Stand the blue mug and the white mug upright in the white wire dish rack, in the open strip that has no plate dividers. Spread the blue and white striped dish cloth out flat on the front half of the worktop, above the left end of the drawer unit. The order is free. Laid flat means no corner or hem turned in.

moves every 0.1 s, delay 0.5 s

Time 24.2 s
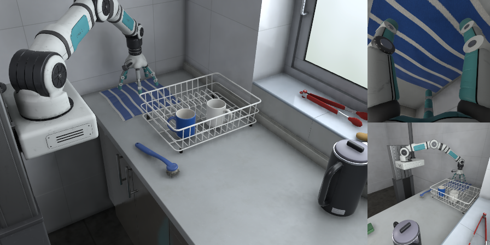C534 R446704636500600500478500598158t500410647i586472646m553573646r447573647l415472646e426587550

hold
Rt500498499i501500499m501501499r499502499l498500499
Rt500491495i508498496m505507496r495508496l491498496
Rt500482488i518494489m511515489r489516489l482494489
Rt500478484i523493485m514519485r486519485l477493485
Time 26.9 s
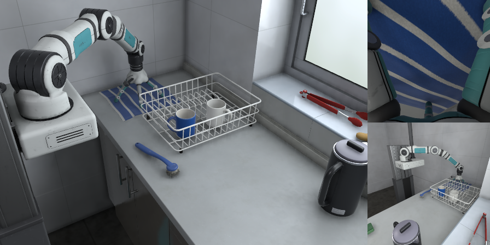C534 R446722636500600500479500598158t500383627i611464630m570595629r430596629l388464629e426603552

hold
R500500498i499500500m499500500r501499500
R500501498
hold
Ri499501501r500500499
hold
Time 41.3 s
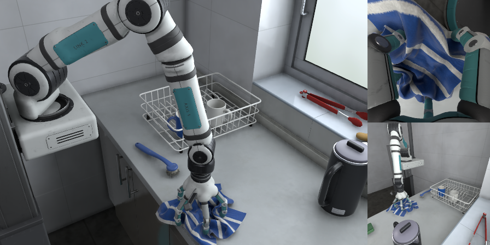C534 R513717447500600500477500597134t500426647i571477646m544561647r455561646l431478647e479559453

R493513498t500488493i509497496m508509494r494509496l487496492
R493513498t500491493i510497494m507508492r493510493l494498495
R493512498t500493493i511497492m506507491r494510491l497499495
R493510498t500494493i512496492m506507491r494510491l496499495
Rt500492492i512496492m506508490r493511490l493497494
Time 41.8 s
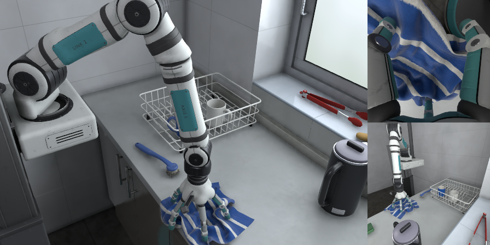C534 R511718445501600500477500597158t500405644i586472645m557580643r445575644l407470643e479559452

Rt500491491i512496491m508510489r492512488l490496492
Rt500494495m508510489r494508492l491496493
Rt500495497i505498496m505507491r498503497l493497493
Rt500495497m497497503r500499500l497499497
Rt500495496m495494507l501500500
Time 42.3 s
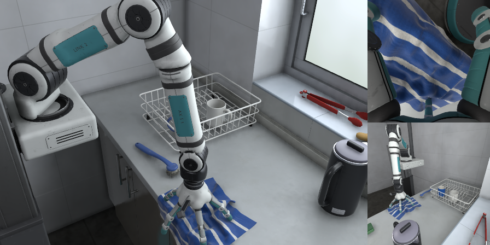C534 R509721444501600501477500597158t500389631i602467636m568593631r434591632l394466633e479561450

Rt500496497m497496505r501499501l501500500
R499501499t500499499m498498501
Rt500499500m499499500l499500499
Rm499498500
Rm498498499l498499498
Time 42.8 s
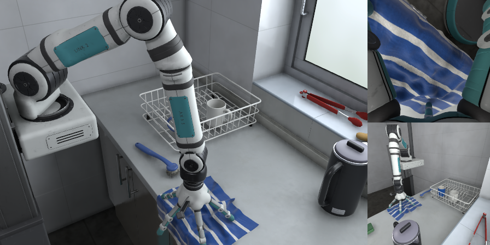C534 R508722444501600500477500597158t500383627i611464630m572598626r430596628l387463628e480562450

Rm498498498
Rm499499496
R495502497499500501500m501501494
R489502493498500502500m502502492l498499498
R482502489497500504500m504504490
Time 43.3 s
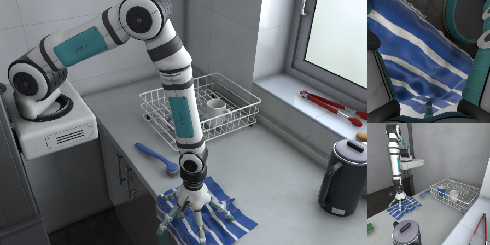C534 R508722444500600501477499597158t500382627i611464629m570596629r431595629l388464629e480562450

R478502487497500505500m504505488
R476502486497500505500m501502496r501499501
R476501486496500506500m499498501l501500501
R476500487496500507500m498497503r502498502
R477500487496500507500l502500502
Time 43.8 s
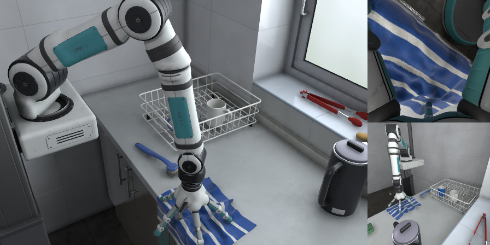C534 R506722442499600500477500597158t500382627i611464629m570597628r430596628l386463628e479561449

R479500488496500506500r503497503l503500503
R483501490496500505500l505501504
R489501494r504497504
Rr504496504l506502505
R498503499497499504500m502503496
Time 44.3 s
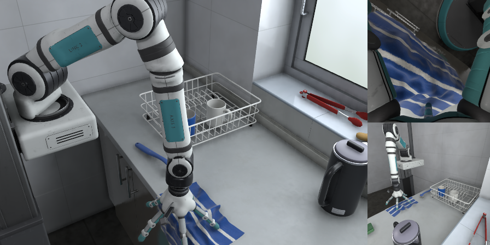C534 R494721435494600497477502597158t500382627i611464629m568594631r429597627l384463626e477559444

R498503500r504496504l505501504
hold
Rl505502503
hold
Rr503496504l504502503
